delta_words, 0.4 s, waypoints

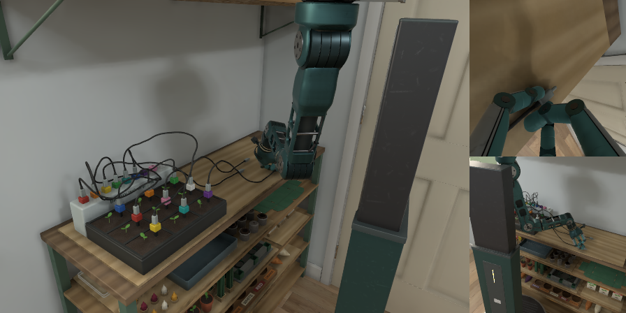R 191 595 1245, 42 76 49, 90 -40 -15, 16, tips 0 -14 154, -19 -11 117, -12 7 150. Base. Camera 1476, 1 41 91, 100 -3 0

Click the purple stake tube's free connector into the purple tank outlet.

R right 1 down 3 tipaway 0 close 15t500520491i500499485m520488485 B500500500
